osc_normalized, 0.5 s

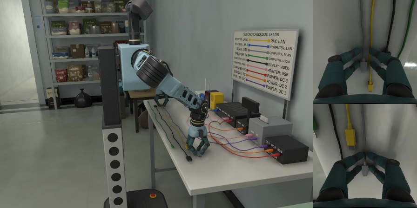R 277 -390 15, 0 4 -100, 100 0 0, 6, tips 19 -9 131, 19 13 131, -19 17 131, -19 -16 131. L 272 386 16, 0 -4 -100, -100 0 0, 18, tips 18 17 131, 19 -17 131, -19 -20 131, -19 22 131. Base. Camera -91 -1378 560, 17 94 -29, 98 -19 -3

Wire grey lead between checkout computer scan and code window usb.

[0.000, 0.000, 0.000, 0.000, 0.000, 0.000, 1.00, 0.000, 0.044, -0.008, 0.000, -0.027, -0.011, 0.000, -0.014, -0.008, 0.000, 0.011, -0.006, 0.000, 0.000, 0.000, 0.000, 0.000, 0.000, 0.99, 0.000, -0.046, 0.000, 0.000, 0.043, 0.000, 0.000, 0.034, 0.000, 0.000, 0.016, 0.000, 0.000, 0.000, 0.000]
